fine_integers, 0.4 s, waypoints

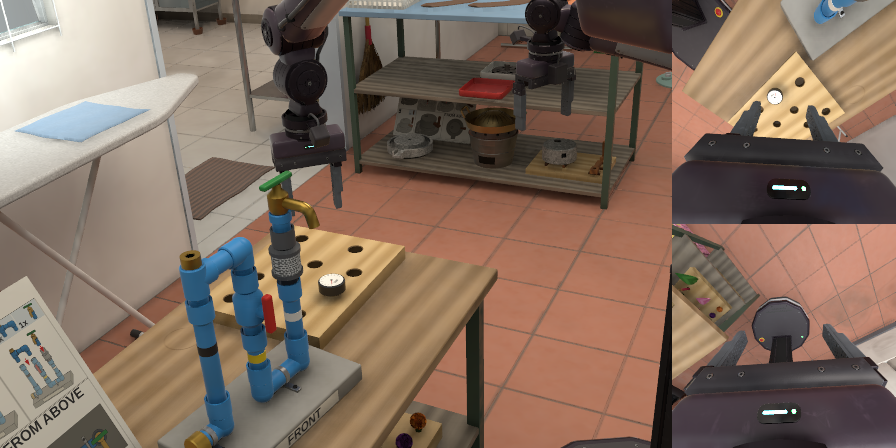R 371 -57 1015, 0 0 -100, 0 -100 0, 110. L 289 513 1033, -1 0 -100, 32 95 0, 66. Base. Camera -760 1041 1588, 79 -42 -45, -51 -86 -8
37099,-5722,101468,31398,0,-27,11000,28893,51342,103332,-5144,-30914,17,6566,0,0,0

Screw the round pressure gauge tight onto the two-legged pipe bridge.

37121,-5719,101445,31405,1,-34,11000,32722,47573,88257,2032,-31319,-61,6566,0,-10,3
